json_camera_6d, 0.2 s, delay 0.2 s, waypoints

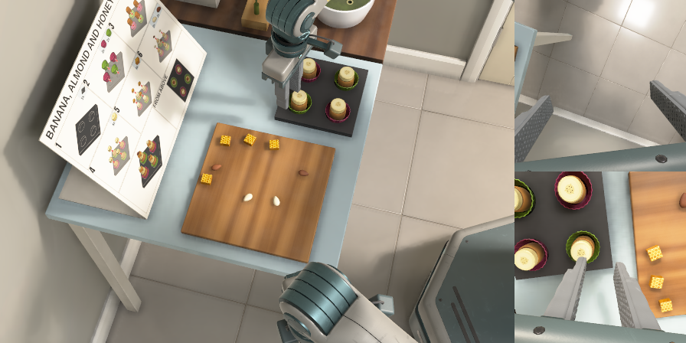R 65 -159 1446, 2 45 89, -53 76 -37, 36. L 75 264 1037, 2 45 89, 27 86 -44, 128. Base. Camera 1307, -2 -45 -89
{"right": {"position": [0.065, -0.159, 1.446], "rotation": [0.850, 0.461, -0.256, -0.527, 0.764, -0.373], "gripper": 0.036}, "left": {"position": [0.075, 0.264, 1.037], "rotation": [0.962, -0.254, 0.104, 0.273, 0.857, -0.438], "gripper": 0.128}, "base": [0.000, 0.000, 0.000]}

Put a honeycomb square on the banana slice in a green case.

{"right": {"position": [0.010, -0.110, 1.437], "rotation": [0.847, 0.469, -0.253, -0.532, 0.761, -0.372], "gripper": 0.033}, "left": {"position": [0.075, 0.264, 1.037], "rotation": [0.962, -0.254, 0.104, 0.273, 0.857, -0.437], "gripper": 0.128}, "base": [0.000, 0.000, 0.000]}
